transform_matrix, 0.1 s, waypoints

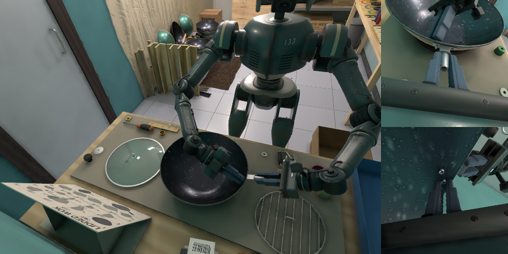R 602 1 98, 19 93 -33, -59 37 71, 7. L 580 67 105, 1 -91 -43, -100 -1 -1, 14. Base. Camera 1004 55 748, -63 -35 -69, -40 91 -10
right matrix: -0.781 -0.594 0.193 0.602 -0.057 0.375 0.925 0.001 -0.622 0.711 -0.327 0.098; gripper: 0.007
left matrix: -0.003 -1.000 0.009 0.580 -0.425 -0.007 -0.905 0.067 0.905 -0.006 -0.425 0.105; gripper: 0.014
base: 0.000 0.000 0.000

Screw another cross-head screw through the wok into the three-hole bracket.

right matrix: -0.786 -0.588 0.191 0.604 -0.052 0.371 0.927 0.003 -0.616 0.719 -0.322 0.099; gripper: 0.005
left matrix: 0.002 -1.000 -0.007 0.579 -0.423 0.006 -0.906 0.065 0.906 0.005 -0.423 0.105; gripper: 0.000
base: 0.000 0.001 0.000
